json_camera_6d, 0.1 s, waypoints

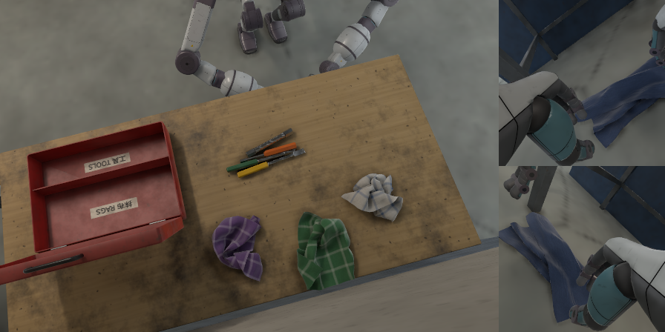R 201 -201 2080, 5 35 94, 62 72 -31, 37, tips 22 29 153, 30 87 155, 6 87 154. L 423 -301 2060, 5 38 92, -21 -90 38, 40, tips 22 -28 153, 30 -88 154, 6 -88 154. Base. Camera 2020, -4 -29 -96
{"right": {"position": [0.201, -0.201, 2.080], "rotation": [0.785, -0.595, 0.176, 0.618, 0.725, -0.306], "gripper": 0.037, "thumb": [0.022, 0.029, 0.153], "index": [0.030, 0.087, 0.155], "middle": [0.006, 0.087, 0.154]}, "left": {"position": [0.423, -0.301, 2.060], "rotation": [-0.976, 0.213, -0.034, -0.210, -0.901, 0.379], "gripper": 0.040, "thumb": [0.022, -0.028, 0.153], "index": [0.030, -0.088, 0.154], "middle": [0.006, -0.088, 0.154]}, "base": [0.000, 0.000, 0.000]}

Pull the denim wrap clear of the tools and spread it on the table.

{"right": {"position": [0.209, -0.194, 2.089], "rotation": [0.796, -0.582, 0.170, 0.603, 0.734, -0.313], "gripper": 0.038, "thumb": [0.021, 0.029, 0.153], "index": [0.030, 0.087, 0.155], "middle": [0.006, 0.087, 0.154]}, "left": {"position": [0.423, -0.301, 2.060], "rotation": [-0.977, 0.213, -0.035, -0.210, -0.901, 0.379], "gripper": 0.040, "thumb": [0.022, -0.028, 0.153], "index": [0.030, -0.088, 0.154], "middle": [0.006, -0.087, 0.154]}, "base": [0.000, 0.000, 0.000]}
